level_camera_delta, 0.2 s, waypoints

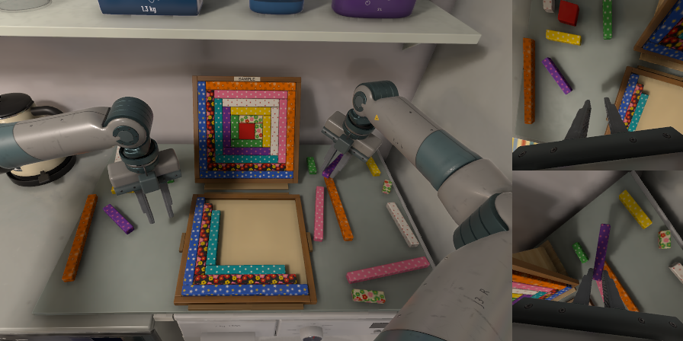R 217 564 591, -13 97 20, 75 23 -62, 21. L -211 564 430, 0 100 0, 91 0 42, 33. Base. Camera 1492, 2 70 72, 100 -2 0

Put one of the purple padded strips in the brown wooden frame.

R487498430499444501489 L421505519500469501500 B500500500
